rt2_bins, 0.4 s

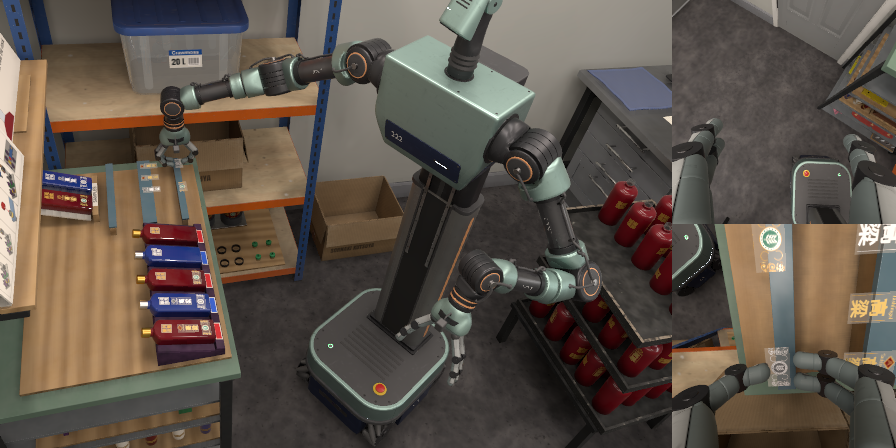R 342 -708 45, 0 0 -100, 86 -50 0, 21, tips 0 -22 129, 12 17 130, -12 17 130. L 421 310 212, 43 0 -90, 0 -100 0, 126, tips 0 75 145, 12 -74 147, -12 -74 147. Base. Camera 1190 548 1331, -58 -41 -71, -68 73 13

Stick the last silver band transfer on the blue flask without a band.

0 125 129 128 131 134 128 219 128 129 129 128 129 129 128 129 129 128 128 128 128 128 128 0 128 128 128 128 128 128 128 128 128 128 128 128
